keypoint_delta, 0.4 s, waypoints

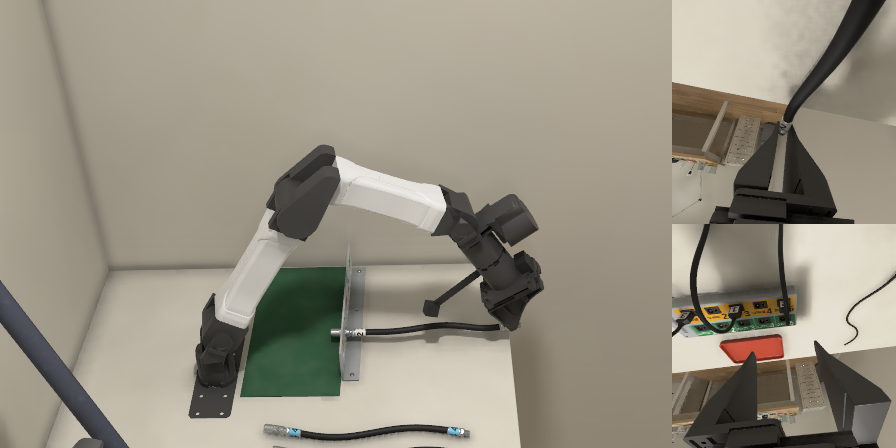R -56 1153 720, 39 92 5, -6 -2 100, 75. L 205 1229 1388, 52 85 -1, 4 -1 100, 12. Camera 1266, -4 58 81, 100 7 0

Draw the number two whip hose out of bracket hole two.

L557498494515489489516489509
